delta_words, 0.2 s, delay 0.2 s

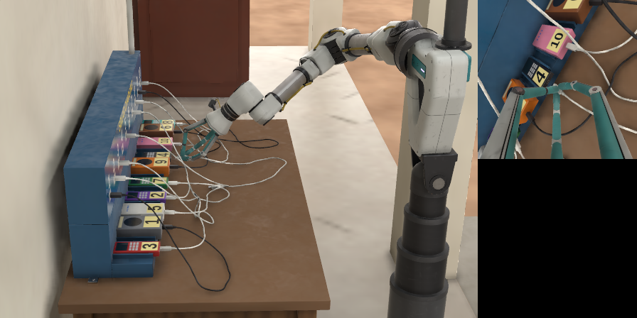R -172 998 2292, -68 72 11, 73 69 3, 3, tips 0 -3 196, 10 3 199, -10 4 199. Base. Camera 1052, 0 40 91, 100 0 0

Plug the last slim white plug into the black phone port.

R left 4 up 1 near 1 tipaway 0 open 5t500505498i477494491m524494490 B500500500
